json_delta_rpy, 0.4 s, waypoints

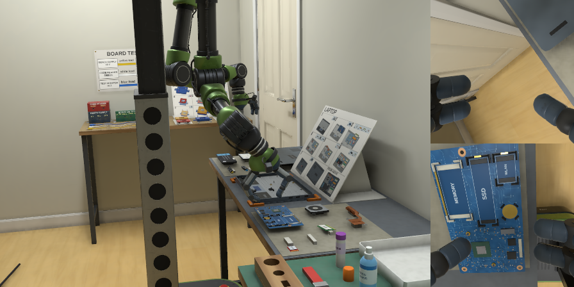R 193 -502 876, 8 -1 -100, -100 0 -8, 51, tips 0 -34 131, 12 33 133, -12 33 133. L 351 369 973, 50 28 -82, -56 -61 -56, 51, tips 0 35 131, 12 -33 132, -12 -33 132. Base. Camera -147 -1805 1327, 14 97 -20, 99 -15 -4

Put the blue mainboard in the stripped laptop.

{"right": {"position": {"x": 6.9, "y": 10.6, "z": -59.0}, "rotation": {"roll": 0.5, "pitch": 0.4, "yaw": 0.9}, "thumb": {"thumb_x": 0.0, "thumb_y": 0.0, "thumb_z": -0.1}, "index": {"index_x": 0.0, "index_y": 0.1, "index_z": -0.1}, "middle": {"middle_x": 0.0, "middle_y": 0.1, "middle_z": -0.1}}, "left": {"position": {"x": 0.0, "y": -0.1, "z": 0.0}, "thumb": {"thumb_x": 0.0, "thumb_y": -0.7, "thumb_z": 0.6}, "index": {"index_x": 0.0, "index_y": 0.1, "index_z": 0.4}, "middle": {"middle_x": 0.0, "middle_y": 0.1, "middle_z": 0.4}}}
